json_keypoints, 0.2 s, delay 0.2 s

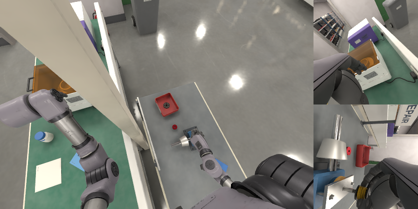R 201 -338 138, 30 -72 -62, 92 38 0, 24, tips 15 27 124, 22 66 125, 5 65 125, -12 43 56, -28 40 51. L 607 214 428, 0 0 -100, -100 0 0, 96, tips 15 12 123, 26 -105 124, 5 -106 125, -16 -106 122, -40 -102 103. Base. Head -30 66. Camera 211 -30 945, 35 -20 -91, -50 -87 0
{"right": {"points": [165.1, -251.2, 212.9, 180.8, -346.4, 138.4, 221.1, -329.8, 138.4], "thumb": [14.9, 27.1, 124.3], "index": [22.2, 66.4, 124.8], "middle": [5.0, 64.8, 125.0], "ring": [-11.8, 42.6, 55.5], "little": [-27.8, 40.2, 50.6]}, "left": {"points": [607.4, 214.4, 548.4, 549.4, 214.4, 428.4, 665.4, 214.4, 428.5], "thumb": [15.0, 12.0, 123.1], "index": [25.9, -105.4, 124.4], "middle": [5.0, -106.2, 125.3], "ring": [-16.1, -106.3, 121.7], "little": [-39.7, -102.0, 103.2]}, "base": [0.0, 0.0, 0.000], "head": [-0.524, 1.152]}

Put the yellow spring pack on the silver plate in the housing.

{"right": {"points": [165.0, -251.1, 194.3, 187.6, -343.5, 119.8, 214.0, -332.6, 119.7], "thumb": [16.0, 42.0, 120.2], "index": [21.2, 59.6, 122.9], "middle": [5.0, 58.4, 122.7], "ring": [-11.6, 42.4, 55.6], "little": [-27.4, 39.7, 51.0]}, "base": [0.1, 0.1, 0.000], "head": [-0.523, 1.151]}
